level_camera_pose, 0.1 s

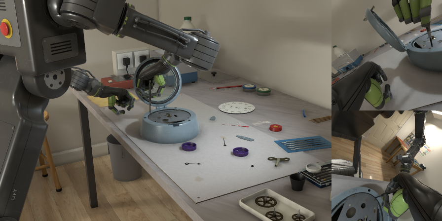R -76 433 1381, -10 99 5, -99 -11 10, 0, tips 19 36 106, 19 53 108, 6 45 62, -10 43 56, -22 42 50. L -172 528 1507, 37 93 -1, -79 31 -53, 3, tips 17 -34 107, 18 -60 107, 6 -43 74, -10 -40 66, -21 -39 59. Base. Camera 554, -1 33 94, 100 4 0
R481608595490599505401489510000t500500500i500500500m500500500r500500500l500500500 L457632627537593499421531447003t500500500i500500500m500500500r500500500l500500500 B500500500

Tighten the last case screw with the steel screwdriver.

Rt502511494i503489492m500501499 Lm500500499
